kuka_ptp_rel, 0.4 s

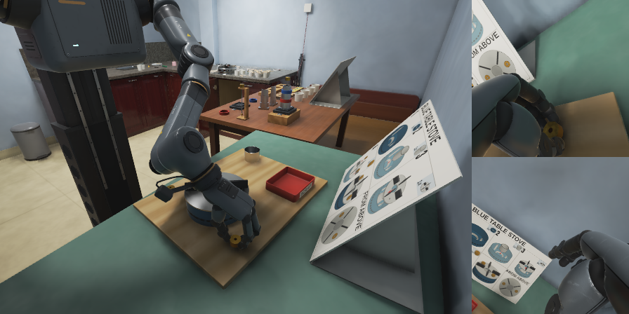R joints 111 35 -66 66 -103 90 -126, 598 69 558, 0 0 -100, 100 0 0, 96, tips 17 -13 122, 29 106 123, 6 107 125, -18 107 121. L joints 57 0 -83 50 21 -68 99, 616 -94 33, 0 1 -100, -95 -30 0, 16, tips 17 -31 123, 25 -64 124, 6 -64 124, -14 -43 56. Torso joints 779. Camera 823 -386 424, -50 73 -47, 83 56 -1

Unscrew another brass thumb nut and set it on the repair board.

L: PTP_REL {A1 -0.05, A2 -0.07, A3 -0.05, A4 -0.19, A5 -0.02, A6 0.14, A7 0.02}
L: GRIP(19.1)
L: SET_thumb({thumb_x -1.5, thumb_y 17.3, thumb_z 5.0})
L: SET_index({index_x 1.0, index_y -10.3, index_z 2.5})
L: SET_middle({middle_x 0.0, middle_y -10.4, middle_z 3.5})
